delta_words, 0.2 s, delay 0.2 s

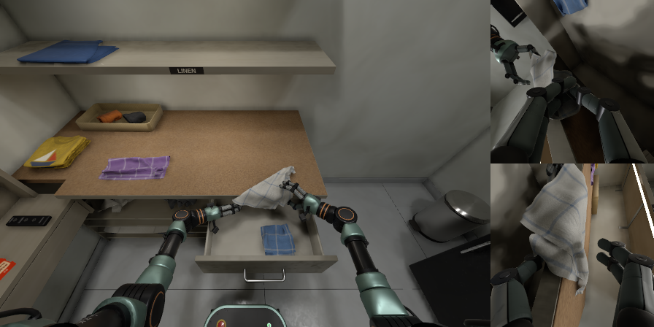R 167 660 426, -74 24 63, -19 -97 16, 76, tips 0 -47 145, 12 46 147, -12 46 146. L -36 734 407, 87 24 42, -45 72 52, 0, tips 0 4 146, 12 -3 147, -12 -4 148. Base. Head 0 48. Camera 1465, 0 74 67, 100 0 0

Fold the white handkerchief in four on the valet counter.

R up 3 near 15 tipaway 0 open 1t500500500i500500500m500500500 L right 0t500475483i500521488m500523487 B500500500
